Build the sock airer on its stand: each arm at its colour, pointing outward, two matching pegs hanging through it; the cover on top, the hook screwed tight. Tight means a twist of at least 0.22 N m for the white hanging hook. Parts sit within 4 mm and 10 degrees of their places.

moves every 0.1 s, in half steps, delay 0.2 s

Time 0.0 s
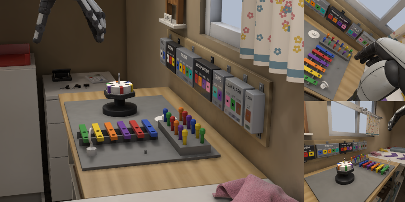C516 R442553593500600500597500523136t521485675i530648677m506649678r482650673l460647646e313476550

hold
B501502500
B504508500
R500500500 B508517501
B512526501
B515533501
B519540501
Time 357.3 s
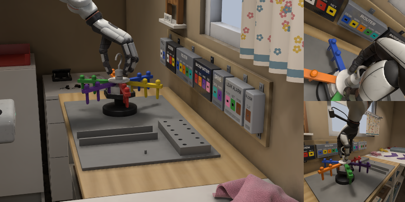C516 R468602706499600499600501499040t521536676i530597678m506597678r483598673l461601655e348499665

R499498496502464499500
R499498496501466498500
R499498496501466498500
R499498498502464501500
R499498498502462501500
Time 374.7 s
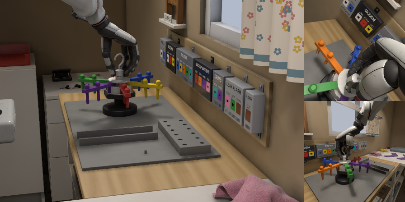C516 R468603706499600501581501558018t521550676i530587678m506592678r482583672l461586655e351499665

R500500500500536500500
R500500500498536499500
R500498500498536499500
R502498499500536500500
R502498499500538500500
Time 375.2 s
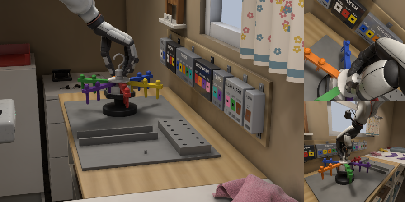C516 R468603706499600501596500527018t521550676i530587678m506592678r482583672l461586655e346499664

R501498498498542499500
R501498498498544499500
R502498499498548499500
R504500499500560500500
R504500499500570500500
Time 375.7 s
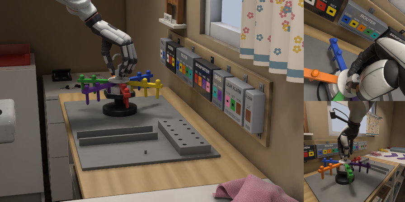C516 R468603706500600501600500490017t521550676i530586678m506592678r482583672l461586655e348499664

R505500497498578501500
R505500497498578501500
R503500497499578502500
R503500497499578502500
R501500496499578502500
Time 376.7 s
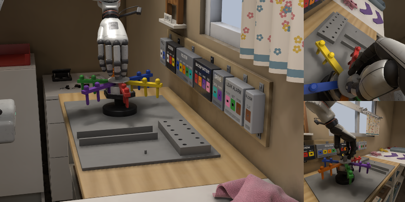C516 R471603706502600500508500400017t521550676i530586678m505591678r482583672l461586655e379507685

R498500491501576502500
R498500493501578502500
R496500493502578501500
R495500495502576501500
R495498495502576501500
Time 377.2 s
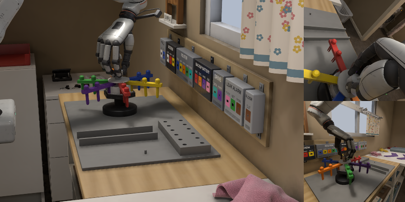C516 R471603704501600499438500421017t521550676i530586678m505591678r482583672l461586655e396517689

R495500495502578501500
R493498496502578501500
R493498496504576501500
R494498498504572499500
R494498498502562499500
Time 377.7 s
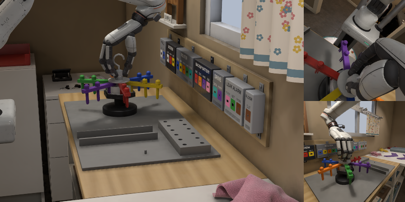C516 R470604703500600498401500483017t521550676i530586678m505591678r482583672l461586655e405522683

R496498499502536499500
hold
R498498499502500499500t502513496i500493498m500495498
Rt503514495i500492497
Rt502512497i499494498m500496499
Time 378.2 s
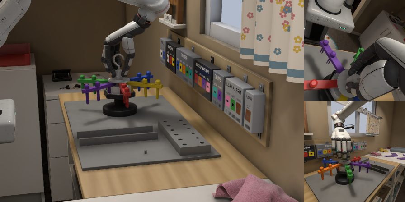C516 R470604703499600498404500528017t521550676i530586678m505591678r482583672l461586655e404521677

Rt500504499i499498499m500498499
Rt499499500i499501500m500501500r500501500l500501500
Rt500499500i500501500r500502500l500502500
Rt500498500i500502500m500502500r500503500l500503500
Rt500498500i500502500m500503500r500503500l500503500
R498498499t500493500i500506500m500506500r500507500l500507500
Rt500489500i500511500m501509500r500511500l500512500
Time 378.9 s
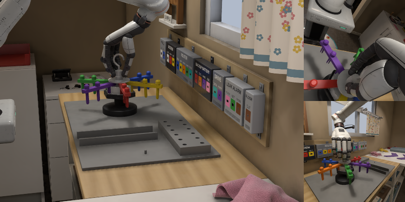C516 R470604703500600499404500527021t521547677i530588678m505593678r482585672l461588655e404520677

Ri500508500m501505500r500510500
Ri500504500m501501500
Rm500497500
Ri500499500m500497500
hold
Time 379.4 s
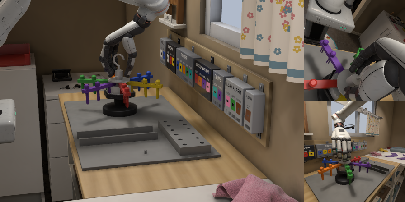C516 R469604703500600499404500527041t521536677i530598678m506600678r482597672l460601655e404520677

hold
R499498498500496500500
R501498498500470500500
R502498501500442500500
R501498502500426500500
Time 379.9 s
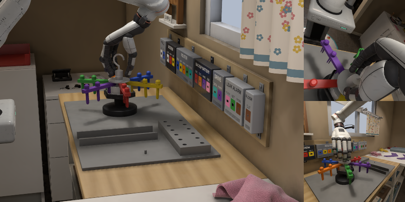C516 R470604703500600499403500523040t521536677i530597678m506598678r482598672l460601655e404520677

R501500502500420500500
R501498502498418499500
R501498502498418499500
R501498504498418501500
R501498504498420499500
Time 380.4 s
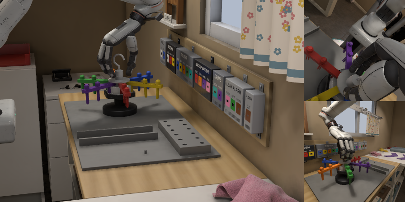C516 R471603704501600501411501454040t521536677i530597678m506597678r482598672l460601655e403521685

R499498504498418499500
R497496503498418499500
R497496503498418499500
R497496503499418498500
R497496503499418498500
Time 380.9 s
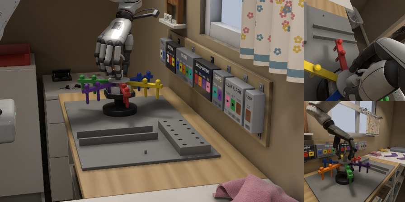C516 R471604705500600500467500405040t521536677i530597678m506597678r482598672l460601655e391514688

R495496503500420500500
R495498503500420500500
R496498501501418498500
R494496500501418498500
R494496500501420498500
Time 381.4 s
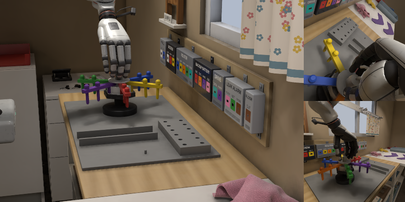C516 R470604706500600500542500409040t521536677i530597678m506597678r482598672l461601655e373504681

R494496500502420499500
R492496498502420499500
R493496496502426499500
R494498498502432499500
R496498499502440499500
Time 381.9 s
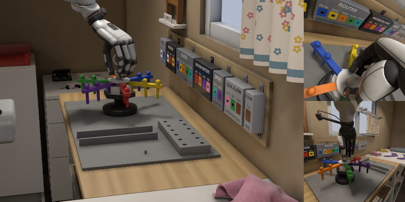C516 R469604706499600500593501463040t521536677i530597678m506597678r482598672l460601655e355500668

R497496497502454499500
R497496495502462499500
R497498495502464499500
R499498498502464499500
R499496498501464498500
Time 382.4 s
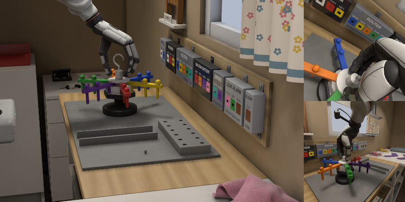C516 R468604706499600500599501510040t521536677i530597678m506597678r482598672l460601655e347499664

R499498496501466498500
R499498496502466501500
R499498496502466501500
R499498498502462501500
R499500498502460501500
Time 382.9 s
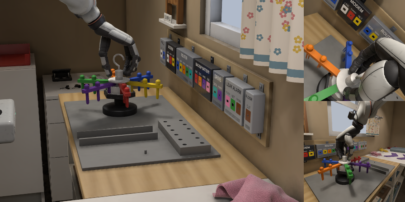C516 R468603705499600500590501543040t521536677i530597678m506597678r482598672l460601655e347499665

R499500496502456501500
R499498496502454501500
R499498496502446501500
R499498496501438502500
R499500496501430502500
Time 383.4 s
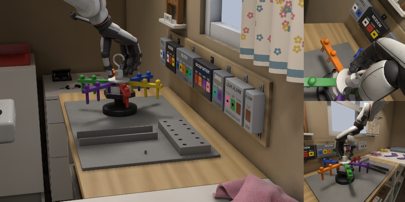C516 R468603705500600500566500576040t521536677i530597678m506597678r482598672l460601655e354499665

R500502494501424502500
R502500494499420502500
R502500494499418504500
R502500494499422504500
R502502494499430504500
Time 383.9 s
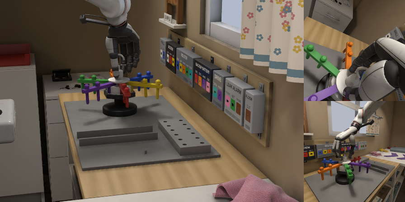C516 R468603704501600500501500600040t521536677i530597678m506597678r482598672l460601655e373503666

R499500496499448504500
R499500498499478504500
hold
hold
Rt500501500i500499500l500499500
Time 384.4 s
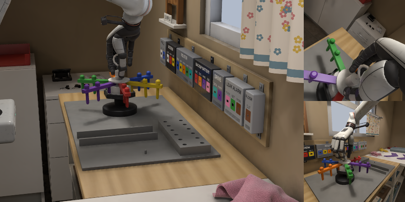C516 R468603704500600500458500591040t521536677i530597678m506597678r482598672l461601655e388509668

Rt500505500i500495500m500495500r500496500l500495500
R498500499
Rt500505500i500494500m500495500r500496500l501495500
Rt500505500i500494500m500495500r500496500l501494500
Rt500504500i500494500m500495500r500496500
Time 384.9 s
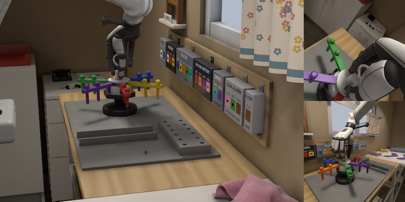C516 R468603704499600500458500591031t521540677i530593678m506593678r482594672l460596655e389509668

Rt500504500i500494500m499500500r500496500l500495500
Rt500504500i500499500m500501500r500496500l500495500
Rt500504500r500496500l500495500
R497500497t500505500r500496500l500495500
Rt500502499i500495499m500499499r500495500l500498500
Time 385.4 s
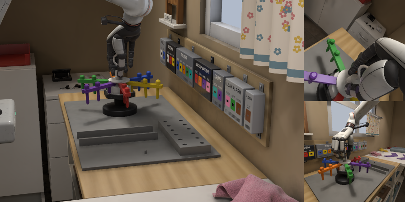C516 R468603704499600500458500591022t522546677i530588679m505592678r482588672l461588655e389509668

Rt500506498i499492498m500497499
R498498499500504500500t501510497i499490498m500496499
R498498499500530500500t501511497m500496499
R496498499500558500500t501511497m500496499
R496498501499574498500t502513496i500491497
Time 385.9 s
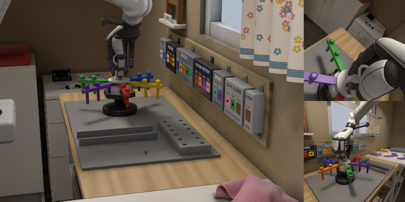C516 R468603704499600500462500593019t521548676i530586679m506591678r482583672l461585655e389509668

R498498501499580498500t503514495i500490496m500495498
R498498501501580496500t503516495i499489496m500494498
R498498501501580496500
R498498501499576496500i499490497
R498498499499572496500
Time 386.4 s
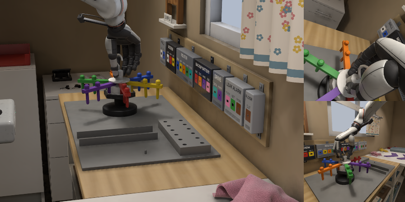C516 R468604705498600500531501595018t521549676i530586678m505591678r482583672l461585655e370502666

R500498500499562498500
R500498500499550498500
R500498500499544498500
R499498498499544498500
R501498498499540498500
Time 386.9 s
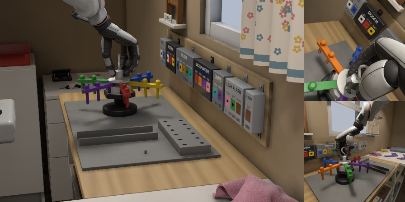C516 R468604706498600501581501559018t521549676i530586678m505591678r482583672l461585655e351499665

R501498498498536499500
R501500498498536499500
R500500500498534499500
R500498500498534499500
R501498498498536499500
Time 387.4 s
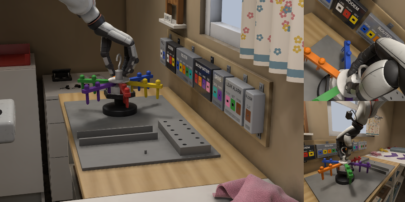C516 R468604706499600501595500530018t521549676i530586678m505591678r482583672l461585655e347499664

R501498498498538499500
R501498498498538499500
R501500498500540500500
R501500498500550500500
R502498499498562501500
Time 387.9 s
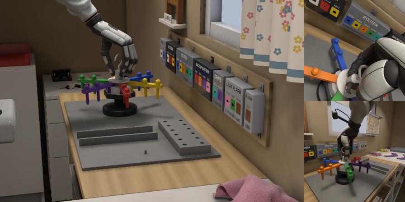C516 R468604706500600501600500496018t521549676i530586678m505591678r482583672l461585655e347499664

R502500499498570501500
R504500499500576500500
R503500497500580500500
R503500497498580501500
R503500497499580504500
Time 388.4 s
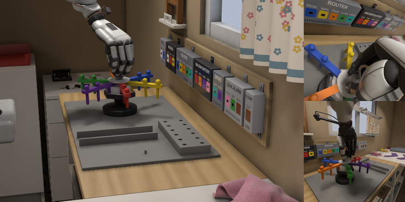C516 R469604706501600502578500438018t521549676i530586678m505591678r482583672l461585655e357500670

R503500497499580502500
R502500494499580502500
R502500494499582502500
R502500494501582502500
R500500494501578502500
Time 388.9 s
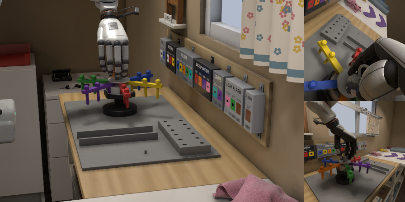C516 R470603705502600500513500401018t521549676i530586678m505590678r482583672l461585655e376506683

R498500493501580502500
R498500493501582502500
R500500494502580501500
R498500493502580501500
R496500493504580501500
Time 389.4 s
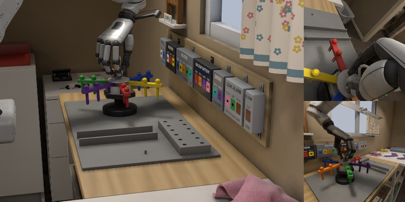C516 R471604705502600499441500420018t521549676i530586678m505590678r482583672l461585655e394516689

R496500493504578501500
R495498495504580501500
R495498495502580501500
R495498496502576499500
R495498496504570499500
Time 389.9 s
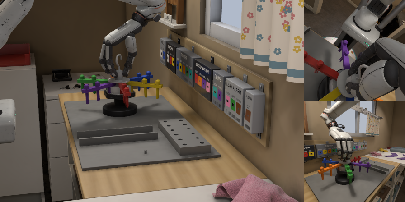C516 R470604703500600498401500483018t521549676i530585678m505590678r482583672l461585655e405522684

R495498496504552499500t504515496i499489497
hold
R499498498503504497500
hold
hold
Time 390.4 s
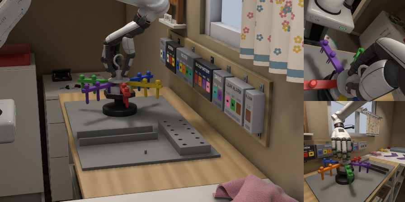C516 R469604703499600498404500527018t521548676i530585678m505590678r482583672l461585655e404521677

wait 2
Ri499490496m501495498
Rt502507498i499495498m500498499
Rt500499500i500501500m499500500
Rm500501500r500501500l500501500
Rt500498500i500501500m500502500r500502500l500502500
Rt500498500i500502500m500502500r500503500l500503500
Rt500497500i500503500m500503500r500504500l500504500
Rt500491500i500512500m500508500r500512500l501511500
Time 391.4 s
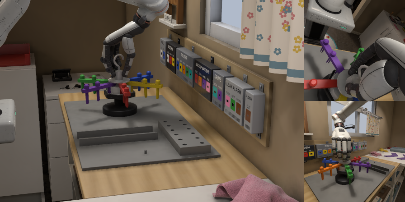C516 R469604703500600499404500527022t521546676i530587679m505592678r482584672l461587655e404520677

Rt501491500i500510499m501507500r500512500l500512500
Ri500506499m501503500
Rm500498500
hold
hold
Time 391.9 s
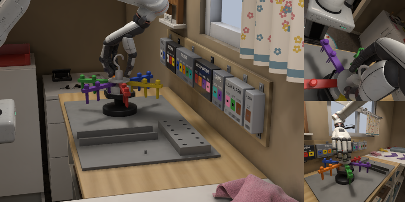C516 R470604703500600499404500527040t521537676i530598678m506599678r482597672l461600655e404520677

hold
hold
R500498500500482500500
R502498501500454500500
R502500501500432500500
R502500501500424500500
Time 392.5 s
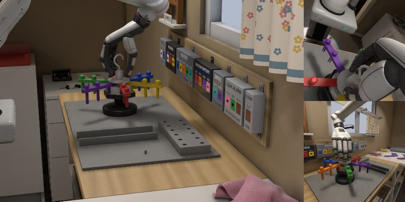C516 R470604703500600500401500511040t521536676i530597678m505597678r482598672l461600655e405521679

R501500502498422501500
R501498504498420501500
R501498502498420499500
R499498502498418499500
R499496502498420499500
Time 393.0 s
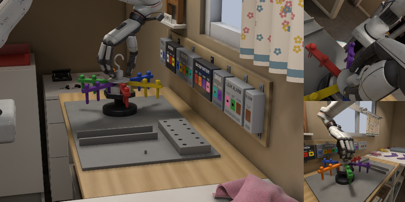C516 R471604704500600501414501448040t521536676i530597678m505597678r482598672l461600655e403521686

R499496504498420499500
R497498503498420499500
R497498503498420499500
R497496503499420498500
R497496503501420498500
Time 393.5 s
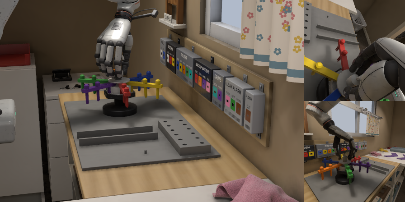C516 R471604705500600500472500404040t521536676i530597678m505597678r482598672l461600655e390513688

R496496501500422500500
R496496501500422500500
R494496500501420498500
R492498500501420498500
R492498500501422498500
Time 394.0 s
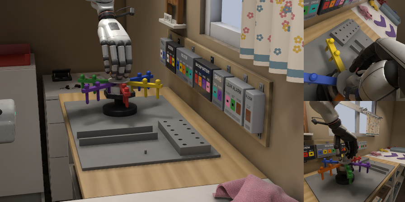C516 R470604706499600500545501411040t521536676i530597678m505597678r482598672l461600655e372504681

R494498500502420499500
R494496498502424499500
R495496496502426499500
R494496498502434499500
R495496496502446499500
